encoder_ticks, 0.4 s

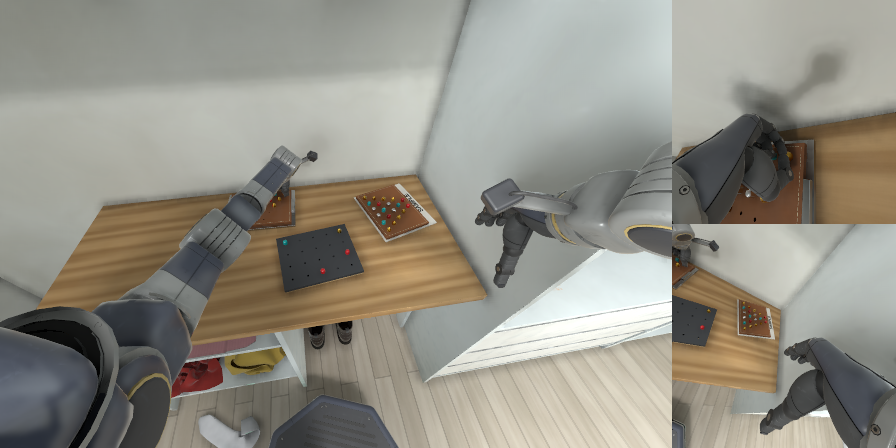R joints 58 94 -56 127 79 -100 64, 386 -183 298, 0 1 -100, 100 2 0, 96, tips 15 -12 123, 21 106 124, 4 106 125, -13 107 122, -28 104 102. L joints 13 67 -48 20 11 -59 62, 732 331 22, 3 1 -100, -68 -74 -2, 0, tips 18 -38 104, 20 -51 104, 7 -43 73, -10 -40 65, -21 -39 59. Torso joints 562. Base. Camera 104 12 621, 65 13 -75, 19 -98 0
2706,3118,1412,3497,2950,907,2779,96,15,-12,123,21,106,124,4,106,125,-13,107,122,-28,104,102,2193,2814,1507,2278,2170,1380,2750,0,18,-38,104,20,-51,104,7,-43,73,-10,-40,65,-21,-39,59,562,0,0,2048

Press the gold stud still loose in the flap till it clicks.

2695,3122,1405,3484,2947,909,2777,96,15,-12,123,21,106,124,4,106,125,-13,107,122,-28,104,102,2164,2808,1510,2196,2175,1432,2752,0,18,-43,104,20,-47,106,7,-43,72,-10,-40,65,-21,-39,58,560,0,0,2048
